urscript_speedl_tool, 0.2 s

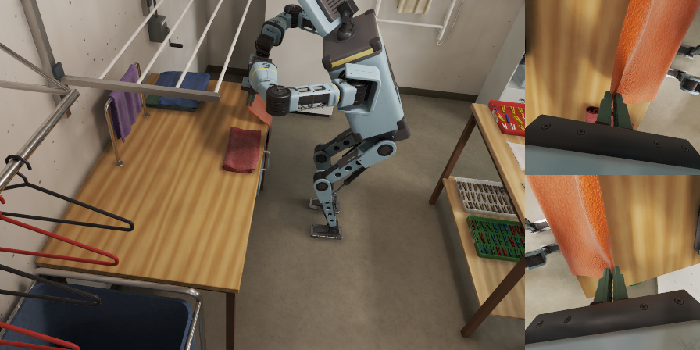R 34 1108 1893, -17 99 2, -98 -17 12, 5. L 5 1110 1670, -18 98 1, 98 18 -12, 6. Base. Camera 1994, 4 69 73, 100 -6 0

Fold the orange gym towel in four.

speedl(in_tool([0.002, 0.174, 0.009, -0.37, 0.00, 0.00]), a=5) # right
rq_move(255) # right
speedl(in_tool([-0.005, -0.175, 0.011, 0.39, 0.01, 0.00]), a=5) # left
rq_move(238) # left
set_base([0.000, 0.000, 0.00])
